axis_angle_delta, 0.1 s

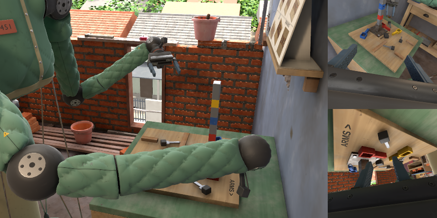R 817 61 102, -54 42 -73, -61 -79 0, 45. L 467 504 251, 62 -66 -41, -73 -68 -1, 110. Camera 970 -678 652, -36 83 -42, 92 40 1

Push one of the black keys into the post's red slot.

right position: 0.0 -1.5 -1.8; rotation: -0.15 -0.20 0.97 6.2
left position: 0.0 0.0 0.0; rotation: 0.53 -0.85 0.08 0.1
